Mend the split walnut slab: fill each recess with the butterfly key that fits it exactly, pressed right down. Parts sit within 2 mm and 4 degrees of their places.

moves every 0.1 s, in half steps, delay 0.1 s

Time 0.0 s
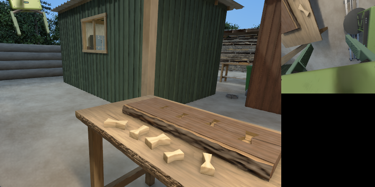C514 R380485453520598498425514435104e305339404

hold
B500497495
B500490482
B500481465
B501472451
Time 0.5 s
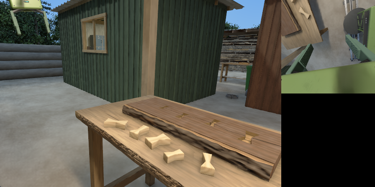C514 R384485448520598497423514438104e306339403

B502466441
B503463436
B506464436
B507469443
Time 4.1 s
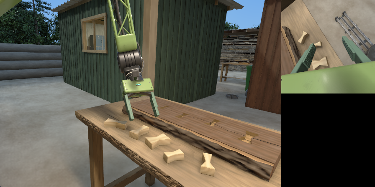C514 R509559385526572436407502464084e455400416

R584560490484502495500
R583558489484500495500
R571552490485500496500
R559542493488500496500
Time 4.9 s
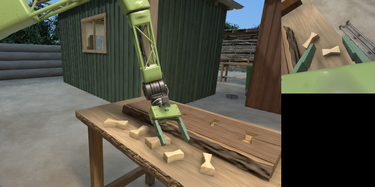C514 R535578382528559424406500465084e477432419

hold
hold
R500500500498500499500
hold
R500508500
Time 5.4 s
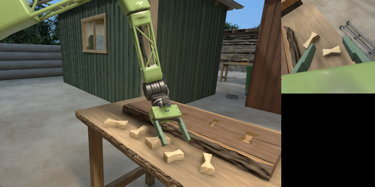C514 R535578382528559424406500465084e477433419

R500524500
R500538500
R500544500500498500500
R500542500
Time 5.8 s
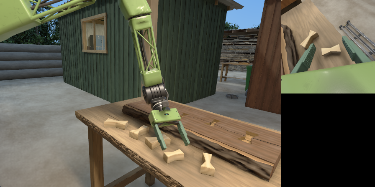C514 R535583382528559424406500465084e479437420

R500534500
R500522500
hold
hold
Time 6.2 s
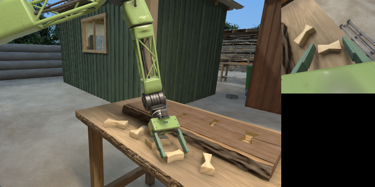C514 R535590382529559424406500465084e482443421

hold
hold
R500500500500500500460
R500500500500500500460
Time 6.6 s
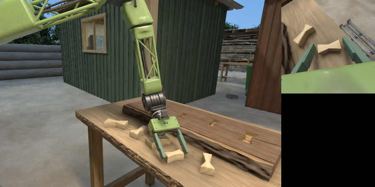C514 R535590382529559424406500465084e482443421

R500500500500500500460
R500500500500500500460
R500500500500500500490
R500500500500500500490
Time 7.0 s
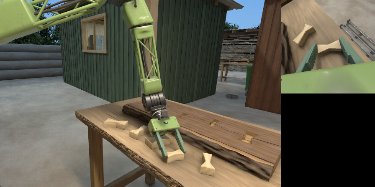C514 R535590382529559424406500465067e482443420

R500500500500500500490
hold
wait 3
R499482504
R500464513
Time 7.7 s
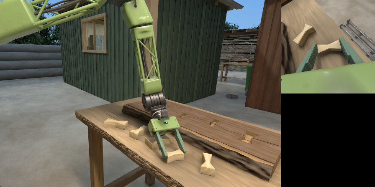C514 R535589382529559424406500465067e481442421

R501446537500498500500
R504442562500496500500
R505446583500494500500
R505458593500490500500
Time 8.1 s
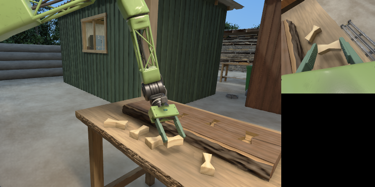C514 R535578392530559425407500462067e477435425

R506470602500490500500
R506478605500490500500
R506484605500490500500
R506486605500490500500
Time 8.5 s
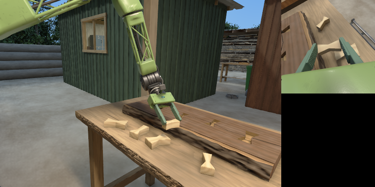C514 R537572417537559428411500455067e468430443

R506490605500488500500
R508494606500488500500
R508496606500488500500
R505498606500488500500
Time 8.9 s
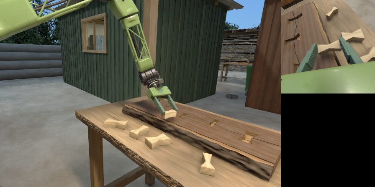C514 R539570438542559431415500448067e463431453

R505500606500490500500
R508500606500490500500
R508500606501488498500
R506502602501488498500
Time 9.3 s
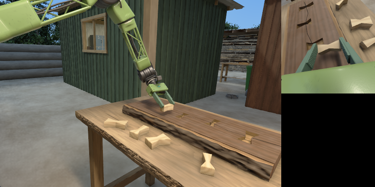C514 R540570462547559434419499441067e458436466

R505504591500490500500
R504506572500492500500
R503502548500494500500
R502500530500496500500
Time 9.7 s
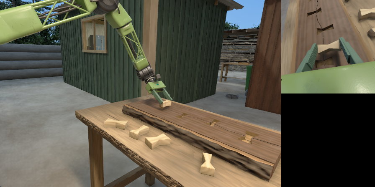C514 R541570481552559438423500436067e453441477

R502502514
hold
hold
R501500511
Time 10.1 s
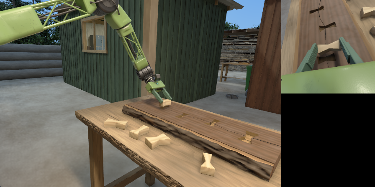C514 R542571483552559438424500435067e453442478

R500500526500498500500
R501510537500496500500
R502520540
R502524530501498498500
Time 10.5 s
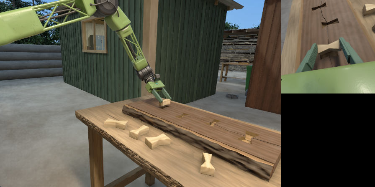C514 R542572489553559439425499434067e452444481

R500520513
R500510503
hold
hold
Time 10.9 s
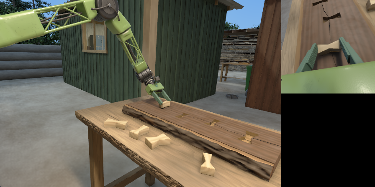C514 R542576492554559440425500433067e452448484

hold
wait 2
R498502499
R498504499
R500506500
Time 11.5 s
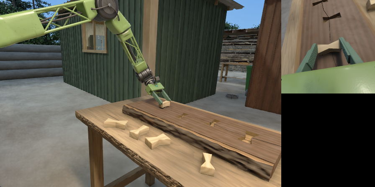C514 R542576492554559440426500433067e452449484

R500508500
R500510500
R500512500
R500512500
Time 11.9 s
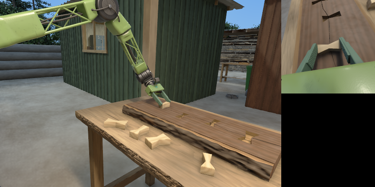C514 R542578492554559440425500433067e453450484

R500510500
R500510500
R500512500
hold
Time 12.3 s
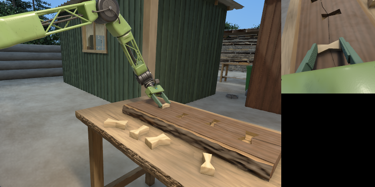C514 R542580492554559440425500433067e453452484

hold
R500502500
hold
hold
R500502500500500500511
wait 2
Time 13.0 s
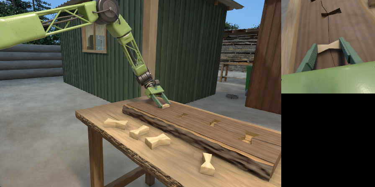C514 R542581492554559440426500433070e453452485

hold
R500492500
R500480500
R500476500
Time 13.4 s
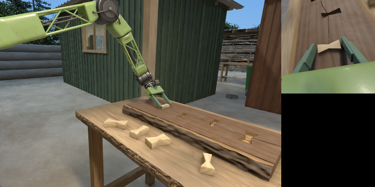C514 R542579492554559440426500433078e453451484

hold
hold
hold
hold
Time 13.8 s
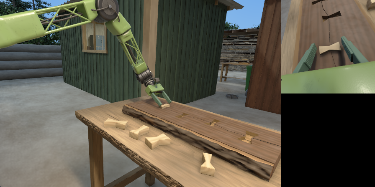C514 R542577492554559440426500433078e453450484

hold
hold
hold
R499500502
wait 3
R496486492500500500526
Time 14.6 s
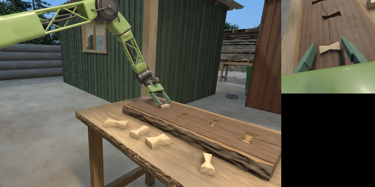C514 R542577492554559440426500433078e452450484

R487472477
R471470449500498500500
R457478425498494499500
R450486412498494499500
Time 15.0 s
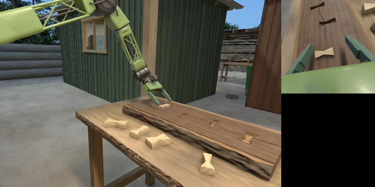C514 R536572482556558441427501432104e451439479

R446494407498494499500
R448504405498494499500
R448506405496494499500
R445510405496494499500
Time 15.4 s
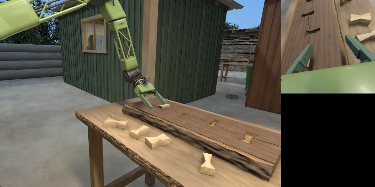C514 R524571461560556443431500428104e451429471

R446512407498496499500
R446512407498496499500
R450514409498494499500
R455514421498494499500
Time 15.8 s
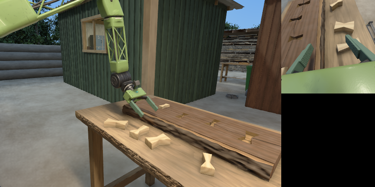C514 R513574443563555445434500425104e453426465

R463512435498496499500
R474510456
R483506474
R492502488
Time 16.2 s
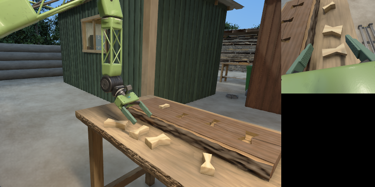C514 R506576430565554447436501423104e457427459

R498502496
hold
hold
R500518500
